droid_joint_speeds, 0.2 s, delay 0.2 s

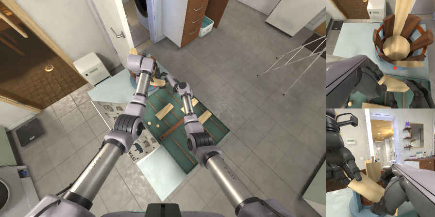R joints 35 -11 51 60 -37 -29, 691 24 154, 20 76 -61, 92 6 38, 59, tips 15 9 124, 24 83 125, 5 83 125, -12 42 59, -28 40 52. L joints 50 -15 46 -7 -88 93, 670 85 192, 2 -65 -76, -19 -75 63, 10, tips 15 -34 124, 21 -59 125, 5 -58 125, -12 -42 56, -28 -40 51. Torso joints 569. Base. Head 0 69. Camera 216 0 856, 36 0 -93, 0 -100 0

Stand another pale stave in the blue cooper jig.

[-0.22, 0.14, 0.40, -0.53, -0.46, -0.18, 0.32, 0.000, 0.000, 0.000, 0.000, 0.000, 0.000, 0.000, 0.000, 0.000, 0.001, -0.008, 0.010, 0.001, -0.003, 0.009, -0.08, 0.02, 0.65, -0.17, -0.19, -1.19, 1.00, -0.001, -0.006, -0.004, 0.000, 0.000, 0.000, 0.000, 0.000, 0.000, 0.000, 0.000, 0.000, 0.000, 0.000, 0.000, 0.000, 0.000, 0.000, 0.00, 0.00, 0.00]
